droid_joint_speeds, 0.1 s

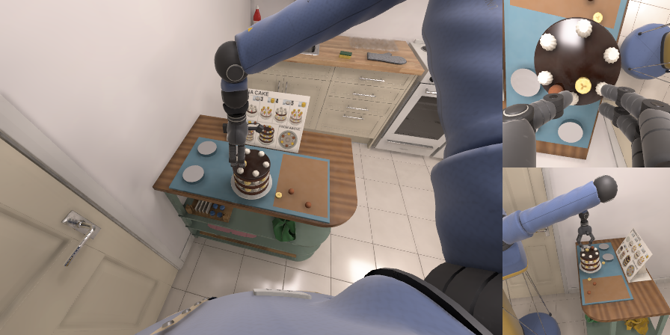R joints 112 22 -119 117 -63 8 16, 646 -41 1065, 0 -1 -100, -97 24 0, 40, tips 0 -32 177, 15 31 178, -15 30 178. Torso joints 826. Base. Head -8 51. Camera 133 -15 1635, 62 -8 -78, -14 -99 0

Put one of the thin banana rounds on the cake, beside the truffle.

[0.04, -0.02, -0.07, 0.01, 0.06, 0.00, -1.24, 0.74, 0.000, 0.000, 0.000, 0.000, 0.000, 0.000, 0.000, 0.000, 0.000, 0.000, 0.000, 0.000, 0.00, 0.00, 0.00]
